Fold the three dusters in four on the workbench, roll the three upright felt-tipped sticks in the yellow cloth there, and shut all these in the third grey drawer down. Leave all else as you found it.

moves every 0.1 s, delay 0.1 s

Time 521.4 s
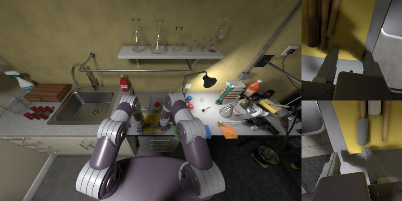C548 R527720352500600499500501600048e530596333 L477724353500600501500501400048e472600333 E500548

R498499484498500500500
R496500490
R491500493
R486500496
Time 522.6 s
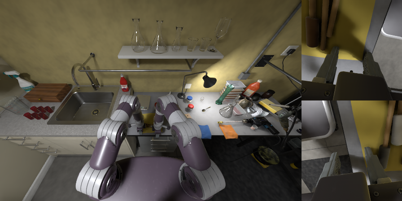C548 R515723346500600496500504600048e520598330 L477724353500600501500501400048e472600333 E500548

hold
R500499502
R500499505501500500500
R500500506
R500500506
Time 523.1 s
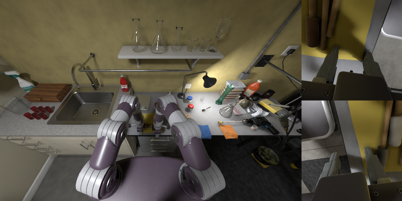C548 R514723347500600497500503600048e520598330 L477724353500600501500501400048e472600333 E500548

R500499506
R500499506
R500499506
R500499506
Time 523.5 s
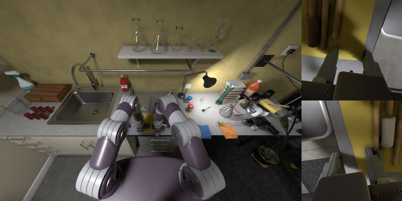C548 R514723350500600497500503600048e521599331 L477724353500600501500501400048e472600333 E500548

R500499506
R500500505
R500500503
R500499501501500500500
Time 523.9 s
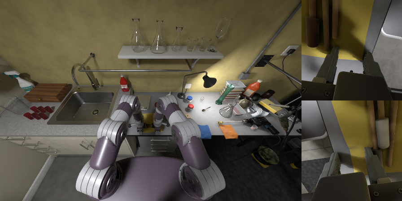C548 R514723353500600497500503600048e521600331 L477724353500600501500501400048e472600333 E500548

hold
hold
hold
R501497498
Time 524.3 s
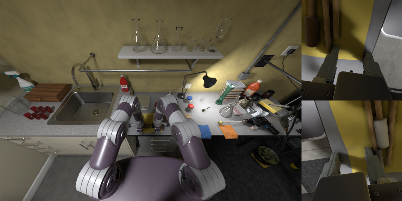C548 R514723353500600498500502600048e521600331 L477724353500600501500501400048e472600333 E500548

R502494498
R503493498501500500500
R505494499
R510496499
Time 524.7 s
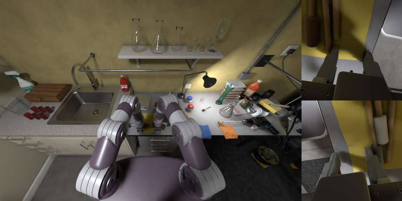C548 R515721353500600498500502600048e522598331 L477724353500600501500501400048e472600333 E500548

R514498500501500500500
R516498500
R517498500
R515498501
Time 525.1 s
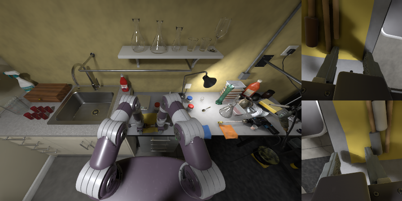C548 R522720353500600499500501600048e526597332 L477724353500600501500501400048e472600333 E500548

R512499501501500499500
R508500503
R505500506501500500500
R503500507
